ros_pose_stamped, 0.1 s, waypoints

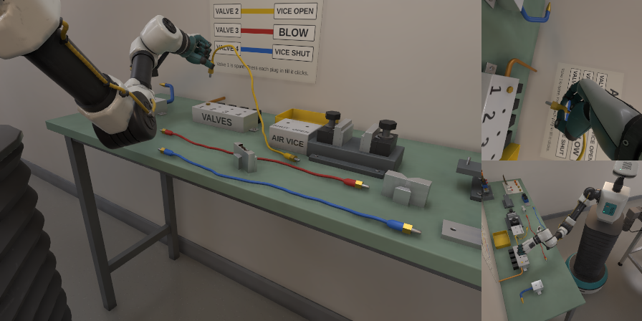R 618 -508 1033, 15 -85 -51, 99 9 13, 2, tips 17 34 106, 18 57 108, 6 46 62, -10 43 55, -22 42 50. Base. Camera -417 -397 1181, 90 -17 -41, -18 -98 0
pose: {position: {x: 0.6176, y: -0.5081, z: 1.0326}, orientation: {x: 0.607, y: 0.621, z: -0.290, w: 0.401}}
gripper: {position: 0.0021}
thumb: {thumb_x: 0.0173, thumb_y: 0.0342, thumb_z: 0.1062}
index: {index_x: 0.0184, index_y: 0.0571, index_z: 0.1084}
middle: {middle_x: 0.0064, middle_y: 0.0456, middle_z: 0.0624}
ring: {ring_x: -0.0103, ring_y: 0.0433, ring_z: 0.0554}
little: {little_x: -0.0223, little_y: 0.0421, little_z: 0.0503}
base: {forward: 0.0000, left: 0.0000, turn_left: 0.000}

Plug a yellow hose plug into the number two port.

pose: {position: {x: 0.5931, y: -0.5207, z: 1.0202}, orientation: {x: 0.576, y: 0.619, z: -0.340, w: 0.411}}
gripper: {position: 0.0004}
thumb: {thumb_x: 0.0184, thumb_y: 0.0477, thumb_z: 0.0987}
index: {index_x: 0.0213, index_y: 0.0437, index_z: 0.0999}
middle: {middle_x: 0.0065, middle_y: 0.0446, middle_z: 0.0632}
ring: {ring_x: -0.0106, ring_y: 0.0428, ring_z: 0.0559}
little: {little_x: -0.0219, little_y: 0.0420, little_z: 0.0502}
base: {forward: 0.0000, left: -0.0001, turn_left: 0.000}
